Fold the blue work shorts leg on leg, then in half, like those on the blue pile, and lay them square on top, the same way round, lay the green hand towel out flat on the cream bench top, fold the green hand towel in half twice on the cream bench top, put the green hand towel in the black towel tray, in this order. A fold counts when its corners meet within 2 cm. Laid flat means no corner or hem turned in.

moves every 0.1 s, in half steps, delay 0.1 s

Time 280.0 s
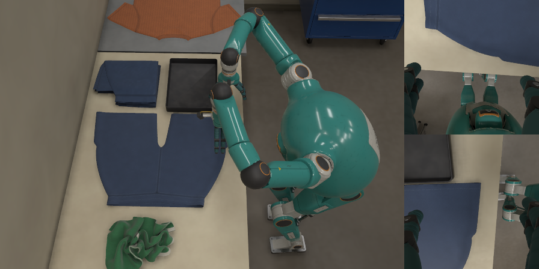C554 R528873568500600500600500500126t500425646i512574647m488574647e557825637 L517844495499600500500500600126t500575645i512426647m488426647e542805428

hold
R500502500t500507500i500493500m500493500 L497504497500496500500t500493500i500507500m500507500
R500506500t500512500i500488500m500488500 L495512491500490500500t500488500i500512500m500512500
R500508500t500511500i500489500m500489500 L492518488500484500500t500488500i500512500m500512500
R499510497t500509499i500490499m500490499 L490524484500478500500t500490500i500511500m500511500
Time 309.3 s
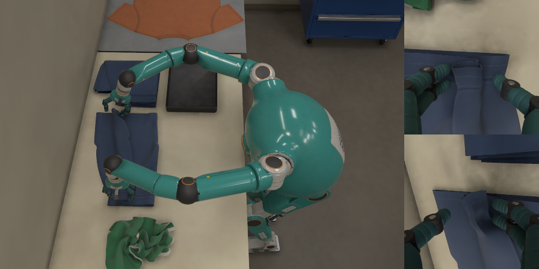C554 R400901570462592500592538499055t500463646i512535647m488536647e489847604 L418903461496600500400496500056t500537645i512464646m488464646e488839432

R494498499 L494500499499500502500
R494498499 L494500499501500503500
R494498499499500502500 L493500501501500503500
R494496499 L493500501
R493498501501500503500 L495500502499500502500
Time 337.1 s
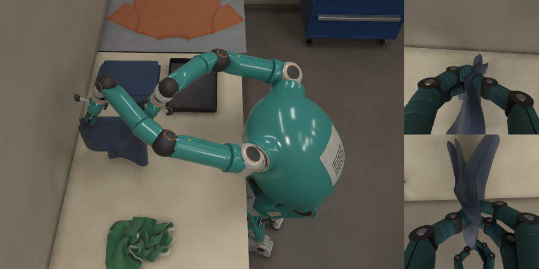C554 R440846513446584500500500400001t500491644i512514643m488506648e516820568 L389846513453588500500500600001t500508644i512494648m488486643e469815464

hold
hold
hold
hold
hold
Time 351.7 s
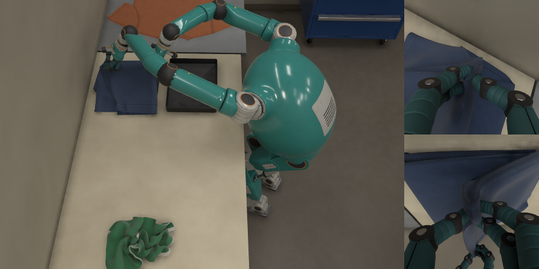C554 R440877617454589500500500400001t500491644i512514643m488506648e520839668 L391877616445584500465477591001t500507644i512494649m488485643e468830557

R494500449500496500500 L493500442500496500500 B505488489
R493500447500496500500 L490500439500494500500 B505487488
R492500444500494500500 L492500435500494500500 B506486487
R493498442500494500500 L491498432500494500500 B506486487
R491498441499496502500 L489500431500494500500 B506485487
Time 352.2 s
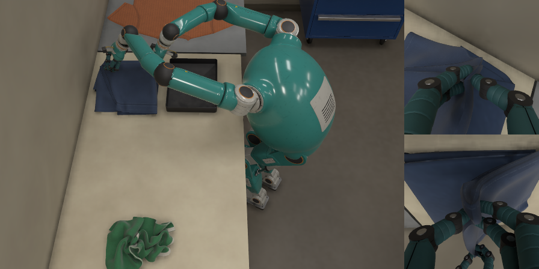C554 R440877617454589500500500400001t500491644i512514643m488506648e520838668 L391877617445583500465477591001t500507644i512494649m488485643e465827555

R492498439499494502500 L492500430500494500500 B506485486
R494498440500494500500 L493498433 B506486486
R493498442500496500500 L490498434500496500500 B506486487
R493500442502496501500 L490500434500494500500 B506486488
R493498447502494501500 L492500439500494500500e505492456 B506487488
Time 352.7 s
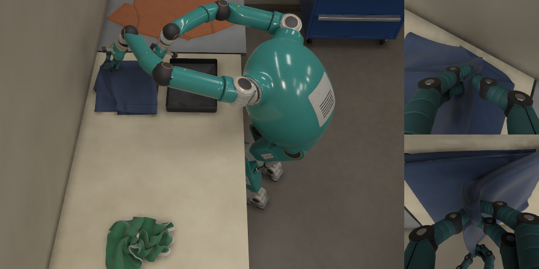C554 R441877617454589500499500400001t500491644i512514643m488506648e523838666 L391877617445583500465477591001t500507644i512494649m488485643e463826554

R494498451 L492498444500496500500 B505488488
R494498455500496500500 L493500448500496500500 B505489490
R495498458 L493500453500496500500 B504490491
R496498465500498500500 L494500460500496500500 B504492492
R497498472500498500500 L495498467 B503493493
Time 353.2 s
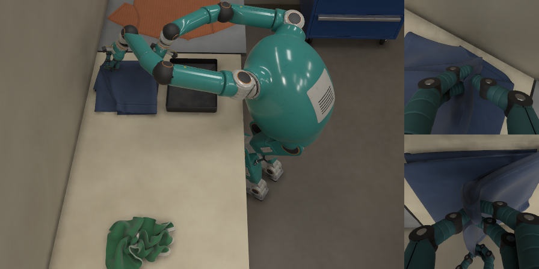C554 R441877617454589500499500400001t500491644i512514643m488506648e525838663 L391877617445583500465477591001t500507644i512494649m488485643e464825555

R497498477499498502500 L494498473500498500500 B502494495
R498498484499498502500 L497500483 B502496497
R500498491 L500500491500498500500
hold
L498500499
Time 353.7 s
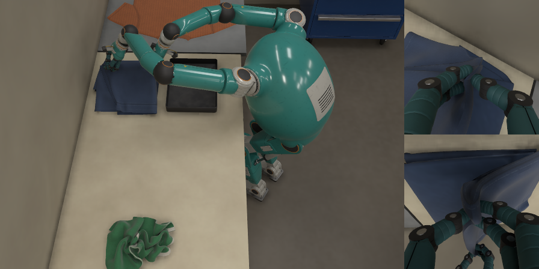C554 R440877617453589500500499400001t500491644i512514643m488506648e527838661 L391877617445583500465477591001t500507644i512494649m488485643e464825555

hold
hold
hold
hold
R499504502498500499500 L499504502498500499500
R500508504496500500500 L500508504496502500500
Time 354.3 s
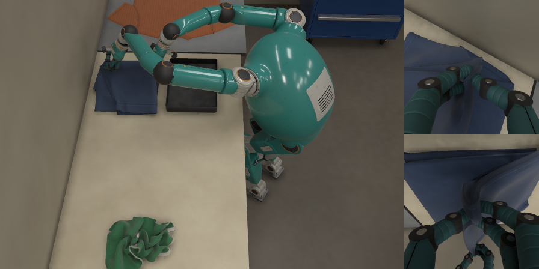C554 R440877617453588500500500400001t500491644i512514643m488506648e527838661 L391877617445584500465477591001t500507644i512494649m488485643e464825555

R499514508494500499500 L499514508491502500500
R497518512492500499500 L497520512489502500500
R499522513488500497500 L496524514487504499500
R497524516486500496500 L496526514487504501500
R496526518486500496500 L496526518485504500500
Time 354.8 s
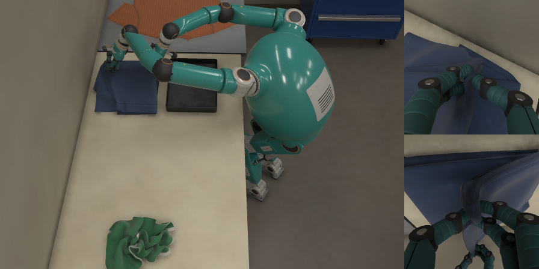C554 R440880619454589495500494400001t500491644i512514643m488506648e526841666 L390881619445584495466483593001t500507644i512494649m488485643e463827561

R497526516486498498500 L496526518483504499500
R498524519486500498500 L496524518483504499500
R498524519486500498500 L496524518484504502500
R498524519484500497500 L498524519484504502500
R500522520484500497500 L500522520482506501500
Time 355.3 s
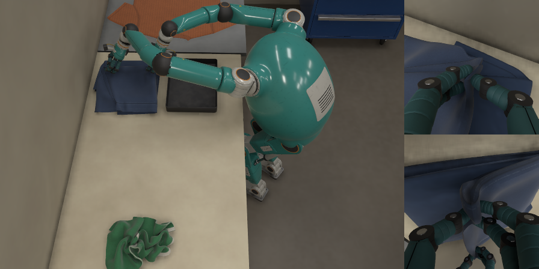C554 R439888624457588481500479402001t500492644i512514643m488506649e526848675 L389888624446582484470500596000t500507644i512494649m488485643e462830572

R500520520484498497500 L499520522482506501500
R500520520486498498500 L498520519484504502500
R499520522486500498500t500525486 L498520519484504502500
R502518521484500497500 L499518522481506503500
R501516522484498497500 L500514524483506503500
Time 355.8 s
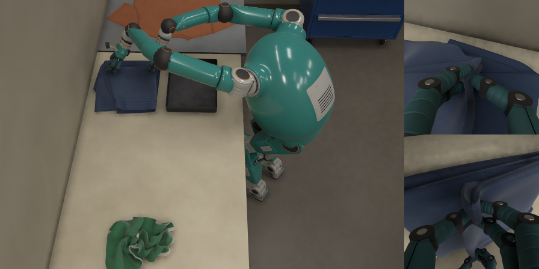C554 R438893629459586469500466406001t500492644i512514643m488507649e528855683 L389894628444579474474514596000t500507644i512494649m488485643e462834584

R499512526484498497500i500491496 L499514526484504502500
R500510529486500498500t500525485 L498512528487504501500
R501510531488500497500 L499510530488504501500
R502506529490498498500 L500506529490502502500
R502506525492498499500 L500506524492502503500
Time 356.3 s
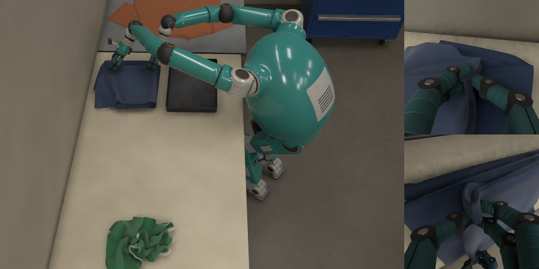C554 R438897636461581456500452412001t500493644i512515644m488507649e530861689 L389897636442573464479529593001t500507644i512494649m488484643e465840597

R500504520494500499500 L500504520495502502500
R501504513496500498500 L500502515496502500500
R501502507
hold
R501500503
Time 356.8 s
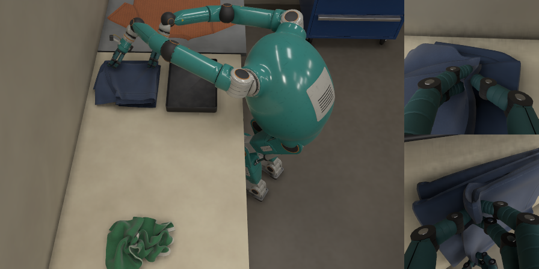C554 R439898640462578451500447415001t500493644i512515644m488507649e531863692 L389898640441571461480534592001t500507644i512494649m488484643e467843605

hold
hold
R501500503 L498502504502500501500
R500500504 L498502505
R500500509 L498502510503502503500
R501500512498500499500 L499500513
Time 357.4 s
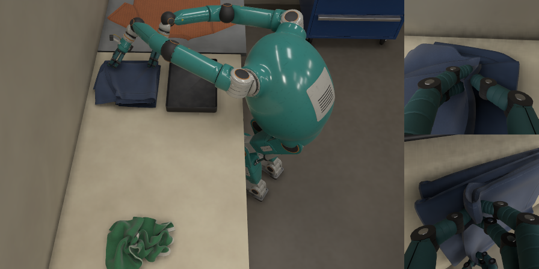C554 R438897641462578451500447415001t500493644i512515644m488507649e531863692 L389898641441571461479534592001t500507644i512494649m488484643e468844605

R502500514 L498500514503504503500
R502500516 L499500517505504504500
R501498518 L497498516505504504500
R501498518 L497498516
R502500516 L499500517503504503500
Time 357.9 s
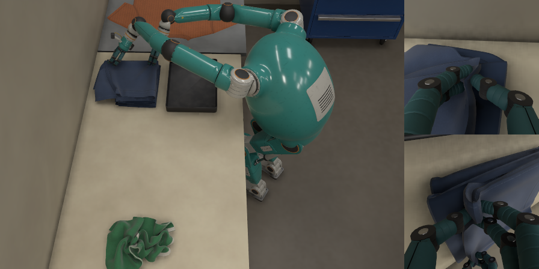C554 R439897644462578450500446416001t500493644i512515644m488507649e532863694 L389897645438569464481531593001t500507644i512494649m488484643e468843606

R500500515499500497500 L497500516505504504500
R501500513 L496498514505504504500
R502498510 L497498512
R502500510 L498498510504502502500
R501500507 L497500507504502502500
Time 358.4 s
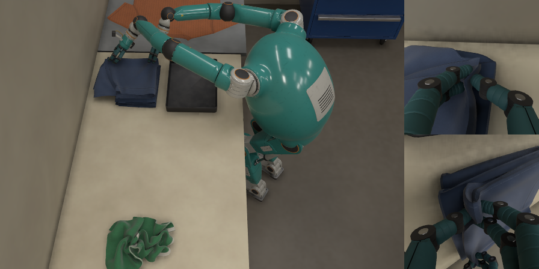C554 R438897648463578450499445416001t500493644i512515644m488507649e532863695 L389897648435569467483529594001t500507644i512494649m488484643e469844608

L496500505
hold
L497500501
hold
R502500501t500524485m500471484 Lt500477486
Rt500515491i500495498m500482489 L498498499t500486492i500517490m500504499
R504498502t500496499i500504501m500502496 Lt500505499i500497496m500496502
R504496502t500482502i500510503m500516498 L497496501t500518502i500483498m500491504
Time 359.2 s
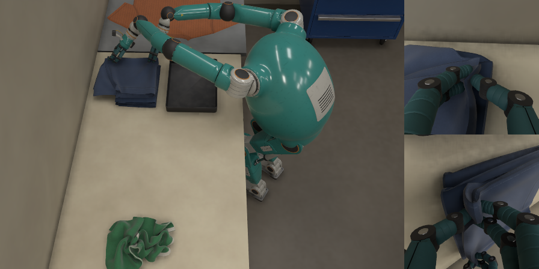C554 R438897649463578450499445416001t500493644i512515644m488508649e532863695 L389897649435569469483527595001t500507644i512493649m488484643e469844608

Rt500479502i500511503m500518498 Lt500521502i500481498m500490504
R500496500t500480501m500519499 L500498500t500519502i500481500m500491503
R500496500t500492500i500504501m500509500 L503498499t500508501i500491500m500496501
R500496500t500499500i500501500m500503500 L502496501t500501500i500497500m500499500
R499496502m500499501 L500496500i500501500
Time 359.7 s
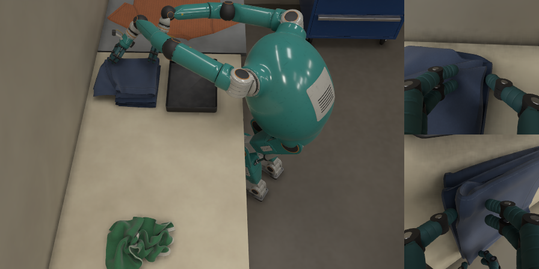C554 R439896649463578450499446416038t500471645i512526647m488526646e532862695 L389896650434569469483527595038t500528646i512474646m488474647e469843607

R499496502t500502500
Rm500499500 L500498500
R500498500
hold
hold
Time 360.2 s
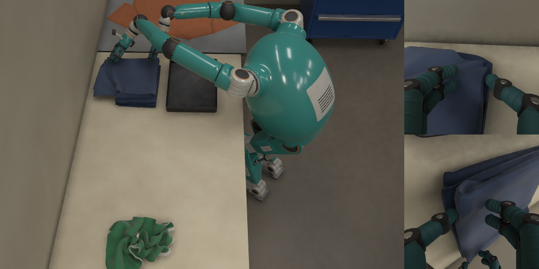C554 R439895649463578450499446416035t500473645i512526647m488525647e532862695 L389895650434569469483527595035t500527645i512474646m488474647e469843607

hold
R503496503 L505496502
R506492507 L509492504
R508486510 L515488507
R509482513 L518484508
R512474517 L520478509
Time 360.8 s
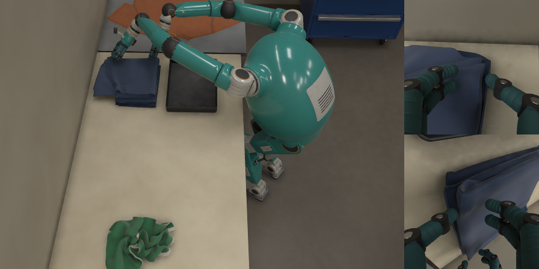C554 R440893651463578450499446416035t500473645i512526647m488525646e533861697 L391893651434569469483527595035t500527645i512475646m488474647e469841607

R512470517 L520472509
R511468514 L520470509
R509466513 L516468507
R508464512 L515468507
R507464510 L513466506
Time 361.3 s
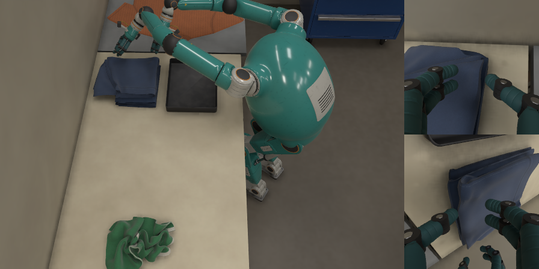C554 R443885655463578450499446416035t500473645i512526647m488525646e535858702 L396886653434569469483527595035t500527645i512475646m488474647e470836607

R506468507 L511468505
R504474506 L507474503
R503480503 L504480502
R502484501 L503486503
R500492500
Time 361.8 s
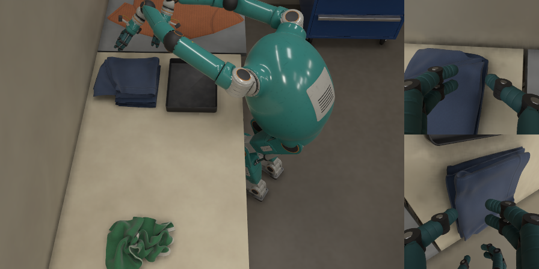C554 R444877657463578450499446416035t500473645i512526647m488525646e536853703 L399878654434569469483527595035t500527645i512475646m488474647e471831606

L500498500
hold
hold
R502498501502498501500 L501496492504498500500t500504500i500496500m500496500
R506494501504496502500 L503494484507494499500t500513500i500487500m500487500
R511490500508492501500 L505490474512492497500t500521500i500479500m500479500
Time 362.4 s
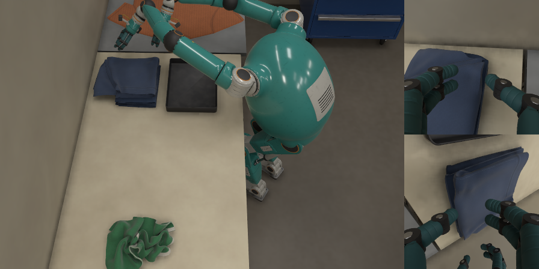C554 R445876657463578450500446416035t500473645i512526647m488525646e536852703 L399877654435569469483526595036t500527645i512474646m488474647e471830605

R513490501510488502500 L506488468517490497500t500526500i500474500m500474500
R516488503512486503500 L506484457521486496500t500524500i500472500m500473499e486470439
R519486502514486504500 L509486451525484494500t500518500e487468431
R519484502515484505500 L508486449527484494500t500512499m500489499
R519486502516484503500 L508490449527484494500
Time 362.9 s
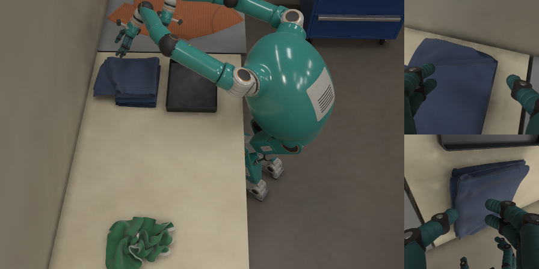C554 R449873657466582454511455411035t500473645i512526647m488525646e537849704 L401874644440576475473510596100t500559646i512441647m488441647e467823591

R519486502514484502500 L508490449525484494500t500503500
R519486502514484502500 L508492449525484494500t500501500
R519488502514484504500 L508492449527484494500
R517490501514484504500 L506494448527484494500t500499500
R517490501516484503500 L506496448525484494500
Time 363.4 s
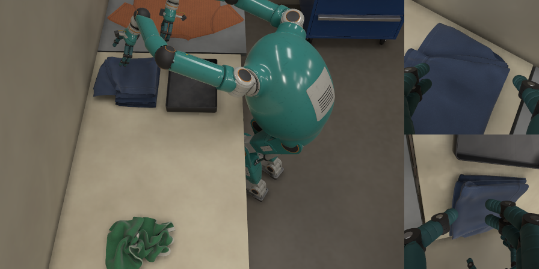C554 R454869658469587461526468409035t500473645i512526647m488525646e538845705 L403872630446583487459487590110t500565645i512437647m488438646e465820570

R519488502516484503500 L507498446525484494500
R518490504514484504500 L507498446527484494500
R517492501514484504500 L507498446527484494500
R517494501514484502500 L506498448525486494500
R519494502514482502500 L505500445525484494500
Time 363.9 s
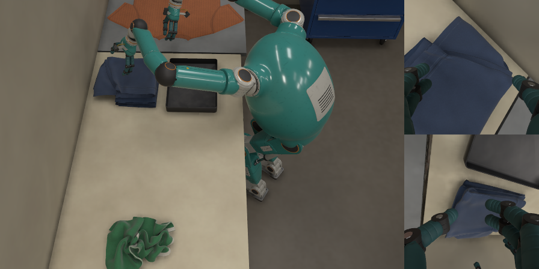C554 R459867659471590469539481410035t500473645i512526647m488525646e539841706 L405871617451587500446470579110t500564645i512437647m488438646e467822548

R519494502514480502500 L505500445522482490500
R517494501513480499500 L505502445517480486500
R516496503513478499500 L504506447516480485500
R515496500513478499500 L504508447517480486500
R517496501513478499500 L505510445518480484500
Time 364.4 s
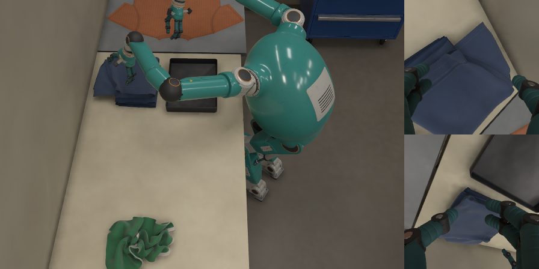C554 R464865659475594476555494417035t500473645i512526647m488525646e539839706 L407871602458590510431461561110t500564645i512437647m488438646e472826532

R517496501513478499500 L503512444516478483500
R516496503513478499500 L503516444516478485500
R514496502513478499500 L506518443517480486500
R517496501513478499500 L504520443517480486500
R517496501513478499500 L504522443516478483500
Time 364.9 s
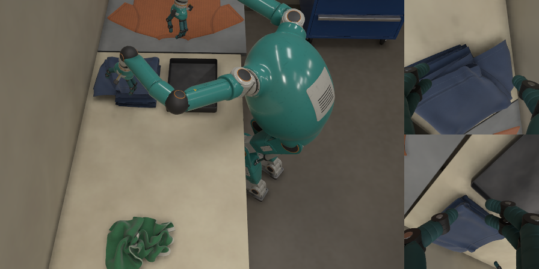C554 R468864660479596484572504431035t500473645i512526647m488525646e540836706 L409875587468593518415464539110t500564645i512437647m488438646e478830520

R516498503513478499500 L504524443516478483500
R514498502513478499500 L502526442517480486500
R514498502513478499500 L502528442517480486500
R515498500513478499500 L504528443517480486500
R514498502513480499500 L503526449515482487500
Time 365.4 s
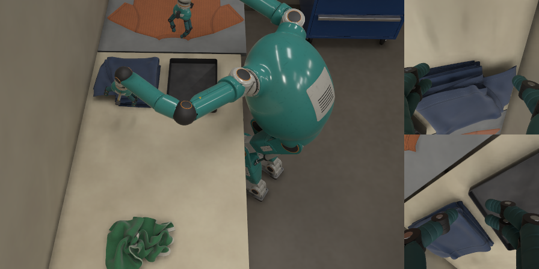C554 R473864661482598493586513451035t500473645i512526647m488525646e540834706 L410882570478593530405473513110t500564645i512437647m488438646e485834511

R512500503512484499500 L503522455511484490500
R508500501507488499500e506484501 L502518466509488491500e513512486
R506500501504492500500e506480501 L502512477507492494500
L500506489503496497500
R501500498500498500500
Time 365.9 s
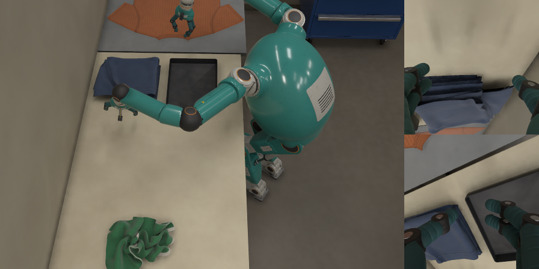C554 R476863661482598500592517465035t500473645i512526647m488525646e542830706 L411888559482591538402482498110t500564645i512437647m488438646e489837506

R500500500
hold
Lt500496500i500504500m500505500
L500498504t500488500i500512500m500512500
L499496508498500499500i500512500m500512500
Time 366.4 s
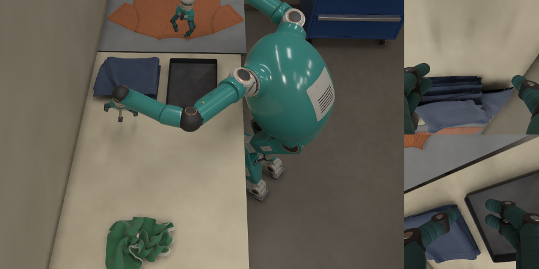C554 R476863661482598500592517465035t500473645i512526647m488525646e542830706 L411888558482591538402482497108t500563645i512438647m488438646e489837506

L497494512496500498500t500491500i500512500m500512500
L497490516496500498500t500495500i500512500m500512500
L497488521496500498500t500496500i500512500m500512500
L496488523495500498500t500495500i500512500m500512500
L496488524495500498500t500492500i500512500m500512500
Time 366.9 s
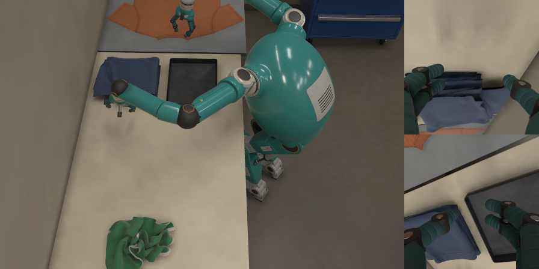C554 R476863661482598500592517465035t500473645i512526647m488525646e542830706 L410886563484592535401484497075t500550646i512457647m488458646e487836509

L495488526495500498500t500491500i500512500m500512500
L497490527495500498500t500491500i500512500m500512500
L497492527495500498500t500490500i500512500m500512500
L497492527495500498500t500488500i500512500m500512500
L496492524495500498500t500488500i500512500m500512500
